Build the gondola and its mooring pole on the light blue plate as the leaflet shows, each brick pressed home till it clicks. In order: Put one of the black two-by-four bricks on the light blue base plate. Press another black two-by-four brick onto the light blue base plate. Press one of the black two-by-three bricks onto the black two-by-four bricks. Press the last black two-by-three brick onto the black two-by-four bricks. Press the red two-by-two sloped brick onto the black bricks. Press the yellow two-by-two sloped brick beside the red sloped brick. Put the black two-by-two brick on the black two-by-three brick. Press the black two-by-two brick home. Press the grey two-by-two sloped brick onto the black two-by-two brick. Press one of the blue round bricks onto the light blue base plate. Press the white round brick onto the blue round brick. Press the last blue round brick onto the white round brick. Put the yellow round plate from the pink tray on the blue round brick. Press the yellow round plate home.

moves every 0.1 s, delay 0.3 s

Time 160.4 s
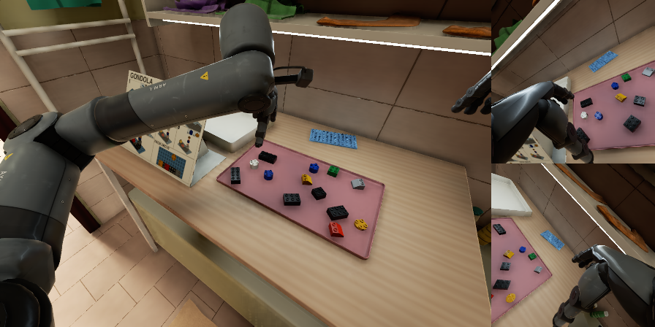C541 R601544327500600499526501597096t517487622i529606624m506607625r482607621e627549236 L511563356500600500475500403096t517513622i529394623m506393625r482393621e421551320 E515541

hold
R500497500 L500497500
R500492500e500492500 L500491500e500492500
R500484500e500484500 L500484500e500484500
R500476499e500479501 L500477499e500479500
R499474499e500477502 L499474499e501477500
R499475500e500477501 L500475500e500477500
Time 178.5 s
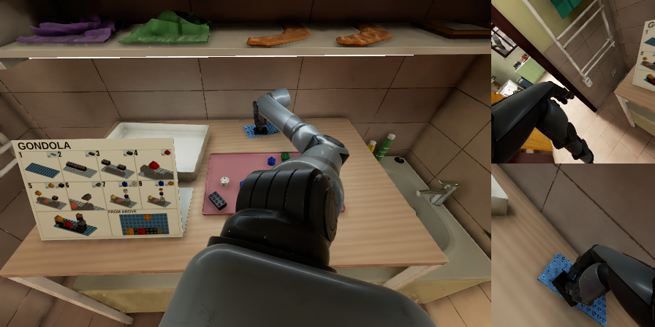C545 R518638452498600504468496595005t519538621i525560624m506559623r486543556e547585342 L373562243500600500596500473096t517513622i529394623m506393625r482393621e408550153 E425545

R503515501
R503518501
R503522501
R503525501
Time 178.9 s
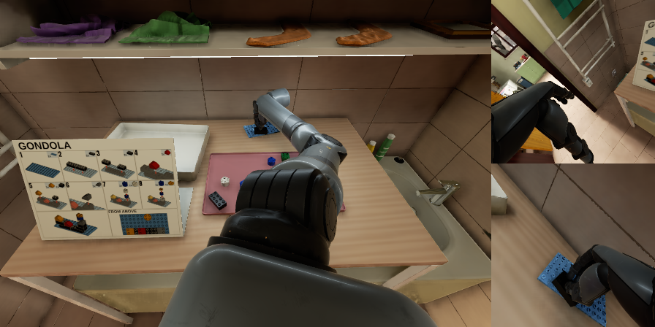C545 R518638453498600504468496595005t519538621i525560624m506559623r486543556e546584343 L373562243500600500596500473096t517513622i529394623m506393625r482393621e408550154 E425545

R503528501
hold
hold
R503524501
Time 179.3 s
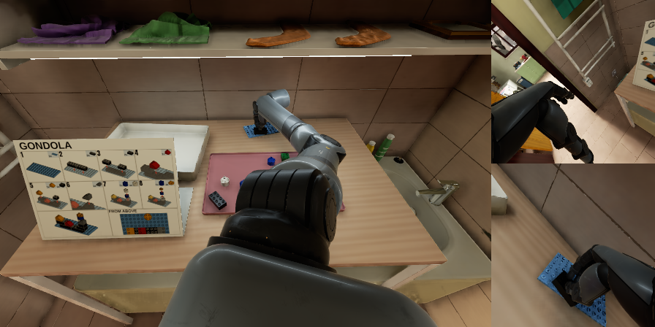C545 R518639455498600505468495594005t519538620i525560624m506559623r486543556e545585344 L373562243500600500596501473096t517513622i529394623m506393625r482393621e408550155 E425545

R503521501
R503518501
R503516501
hold
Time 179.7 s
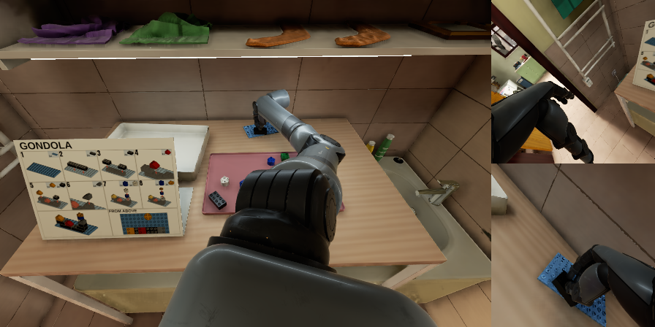C545 R518639454498600505467495594005t519538620i525560623m506559623r486543556e546585344 L373562243500600500596500473096t517513622i529394623m506393625r482393621e408550155 E425545

hold
hold
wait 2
R503503501
R502493500499499499500
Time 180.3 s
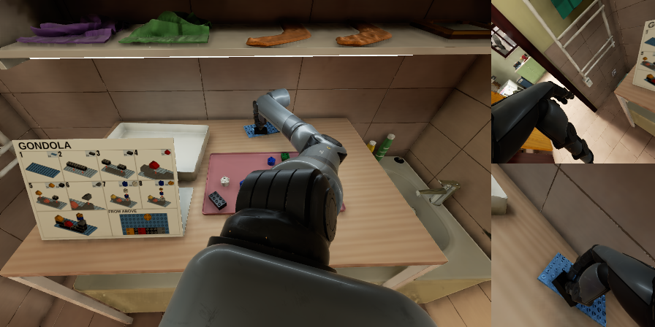C545 R518638454498600504468495594005t519538620i525560623m506559623r486543556e546585343 L373562243500600500596500473096t517513622i529394623m506393625r482393621e408550154 E425545

R499490498504489494500
R496492493509480490500
R498496492507484492500
hold
hold
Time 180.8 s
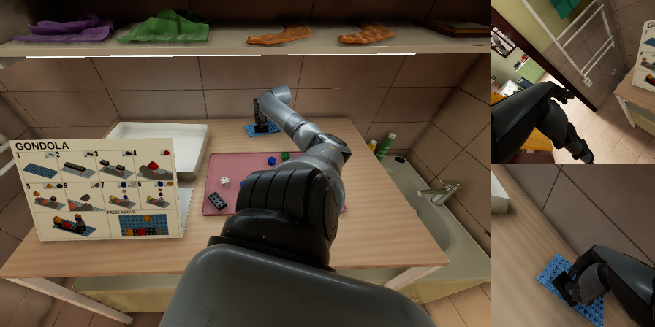C545 R519636451504600507457495590005t519538621i525560624m506559623r486543556e550583338 L373561243500600499596500473096t517513622i529394623m506393625r482393621e408549152 E425545

hold
hold
R500499499
hold
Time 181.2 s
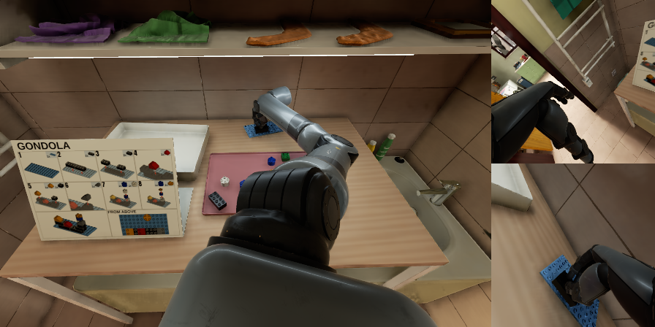C545 R518636451508599512448494585005t519538621i525560624m506559623r486543556e551583339 L373562243500600500596500473096t517513622i529394623m506393625r482393621e408550152 E425545

hold
R500501501499499501500
R501502502498498503500
R502503503496496505500
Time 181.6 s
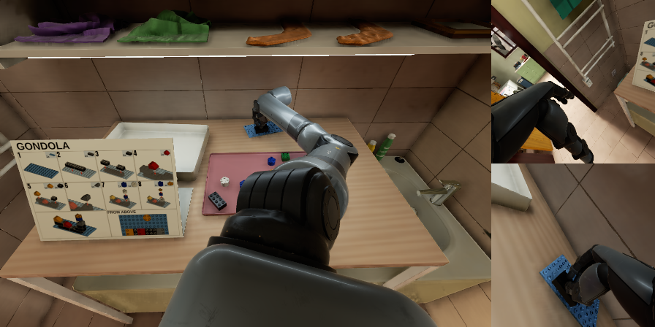C545 R518636451508599512449493586005t519538621i525560624m506559623r486543556e551583339 L373562243500600500596500473096t517513622i529394623m506393625r482393621e408550153 E425545

R502503503496495505500
R501502503496496505500
R500502501497497504500
R500501501
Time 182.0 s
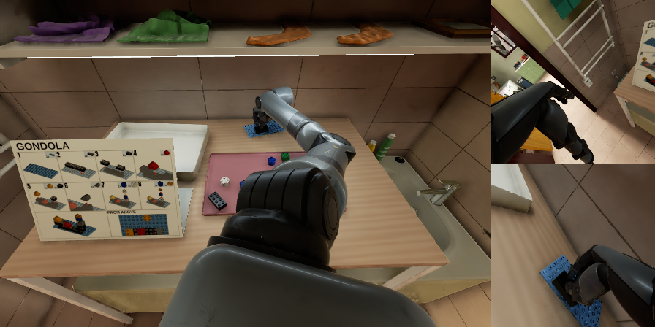C545 R519637451502600508445494584005t519538621i525560624m506559623r486543556e548582341 L373562243500600500596500473096t517513622i529394623m506393625r482393621e408550152 E425545

hold
hold
hold
hold
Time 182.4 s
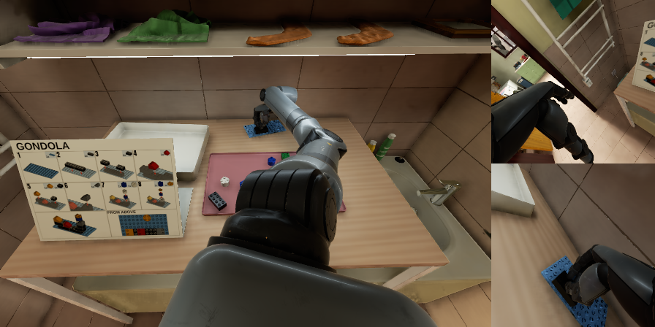C545 R519637452497600505443494582005t519538621i525560624m506559623r486543556e545582343 L373562243500600500596500473096t517513622i529394623m506393625r482393621e408550152 E425545

R501500499499499502500
R501500498499497503500
R501500499500498502500
hold
hold
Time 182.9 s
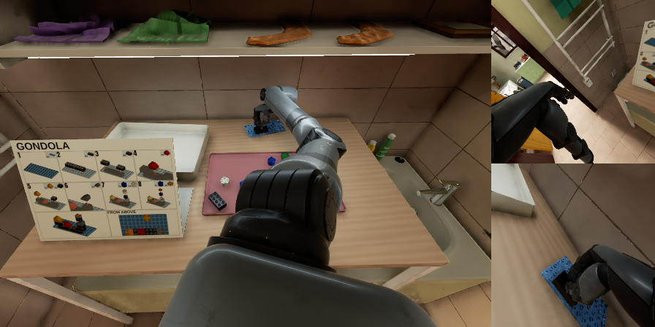C545 R519637452496600504442494581005t519538621i525560624m506559623r486543556e545582343 L373562243500600500596500473096t517513622i529394623m506393625r482393621e408550152 E425545

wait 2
R500501501
R500502502
R500502502
hold
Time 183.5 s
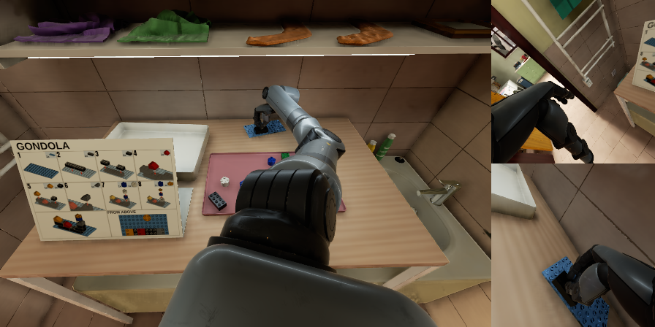C545 R519637452495600504441493580005t519538621i525560624m506559623r486543556e544582344 L373562243500600500596500473096t517513622i529394623m506393625r482393621e408550152 E425545

R500499501
R499499500
R498500498
R500501497
